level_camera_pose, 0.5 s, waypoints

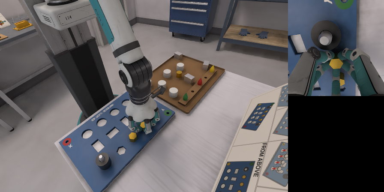R -40 476 313, 0 100 0, -24 0 -97, 22, tips 0 -20 145, 18 -5 145, 11 15 145, -11 15 145, -18 -6 146. Camera 513, -6 71 70, 100 8 0
R490619328500600500476500403022t500500500i500500500m500500500r500500500l500500500

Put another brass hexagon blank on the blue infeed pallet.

R490619328500600500475500403024t500499500i501500500m500501500r500501500l499500500
